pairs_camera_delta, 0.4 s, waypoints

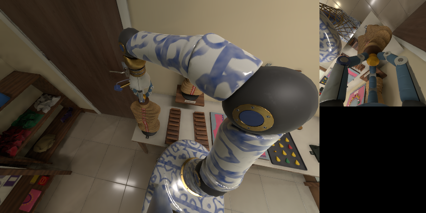R -82 -49 521, 0 54 84, -6 -84 53, 25, tips 0 -20 146, 19 10 146, -17 10 146. Base. Camera 830, 0 -53 -84

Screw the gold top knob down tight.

position x=+0 y=-1 z=+0 rotation rx=-0.2 ry=+26.9 rz=+42.2 grip=-15 thumb thumb_x=+0 thumb_y=+9 thumb_z=-4 index index_x=-11 index_y=-5 index_z=-5 middle middle_x=+10 middle_y=-6 middle_z=-5 | base forward=+0 left=+0 turn_left=+0.0
